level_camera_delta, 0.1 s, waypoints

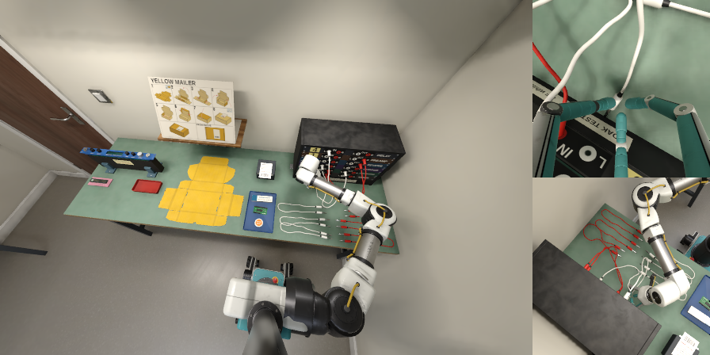R 309 997 533, 33 94 11, -91 29 28, 15, tips 0 -16 199, 11 6 199, -11 6 200. Base. Camera 1861, 0 86 51, 100 0 0

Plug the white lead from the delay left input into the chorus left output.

R500500500500500500499t500494500i496498500m504498500 B500500500
